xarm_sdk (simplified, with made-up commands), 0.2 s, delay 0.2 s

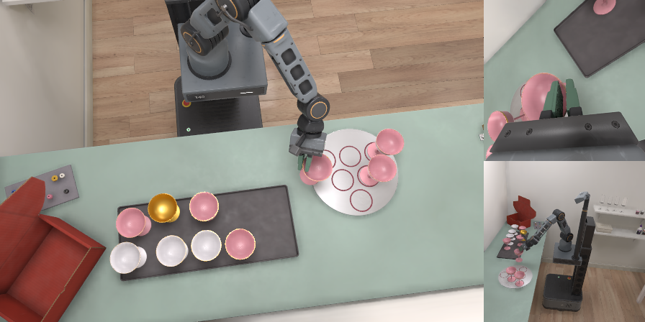R 504 256 171, 69 -11 -71, -36 -91 -22, 10. Base. Camera 741 37 1165, -26 3 -96, 11 99 0
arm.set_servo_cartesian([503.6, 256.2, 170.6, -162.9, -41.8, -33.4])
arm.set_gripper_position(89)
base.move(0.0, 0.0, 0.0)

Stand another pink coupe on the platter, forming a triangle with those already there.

arm.set_servo_cartesian([472.1, 349.6, 168.2, -162.6, -41.7, -22.8])
arm.set_gripper_position(0)
